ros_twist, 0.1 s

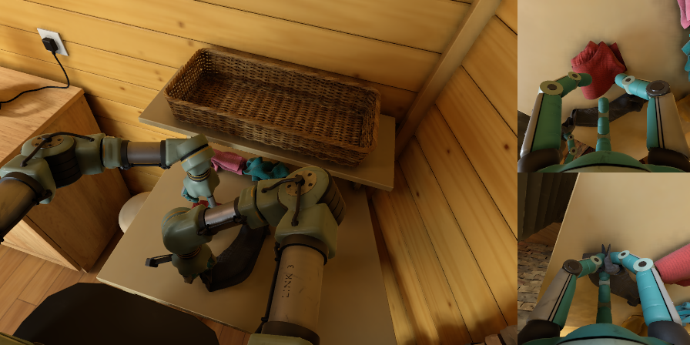R 364 13 67, 2 -3 -100, 100 4 2, 6, tips 0 -3 146, 10 11 147, -13 9 145. L 557 66 111, 12 0 -99, 98 -14 12, 40, tips 0 28 146, 24 -14 146, -24 -14 146. Base. Camera 118 -174 874, 60 13 -79, 29 -95 7

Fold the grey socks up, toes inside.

right_twist: {linear: {x: 0.018, y: -0.034, z: 0.024}, angular: {x: 0.05, y: 0.03, z: 0.08}}
right_gripper: {position: 0.044}
right_thumb: {thumb_x: 0.000, thumb_y: 0.000, thumb_z: 0.000}
right_index: {index_x: 0.000, index_y: 0.000, index_z: 0.000}
right_middle: {middle_x: 0.000, middle_y: 0.000, middle_z: 0.000}
left_twist: {linear: {x: 0.000, y: 0.000, z: 0.000}, angular: {x: 0.00, y: 0.00, z: 0.00}}
left_gripper: {position: 0.040}
left_thumb: {thumb_x: 0.000, thumb_y: 0.000, thumb_z: 0.000}
left_index: {index_x: 0.000, index_y: 0.000, index_z: 0.000}
left_middle: {middle_x: 0.000, middle_y: 0.000, middle_z: 0.000}
cmd_vel: {linear: {x: 0.000, y: 0.000}, angular: {z: 0.00}}
